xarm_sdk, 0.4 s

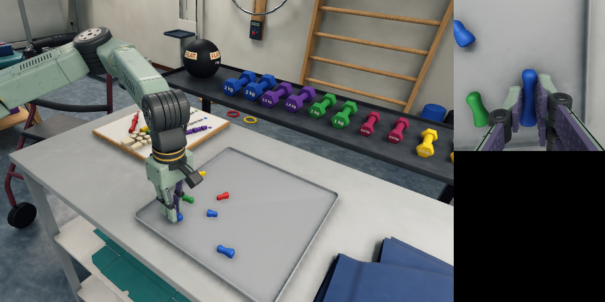R 449 -473 30, 0 0 -100, -100 8 0, 14. Base. Camera 126 -839 511, 68 48 -55, 60 -80 5
arm.set_servo_cartesian([449.1, -473.3, 30.1, -179.9, 0.0, -94.5])
arm.set_gripper_position(96)
base.move(0.0, 0.0, 0.0)

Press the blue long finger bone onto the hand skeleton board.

arm.set_servo_cartesian([449.4, -473.3, 61.4, -179.9, 0.0, -94.5])
arm.set_gripper_position(2)
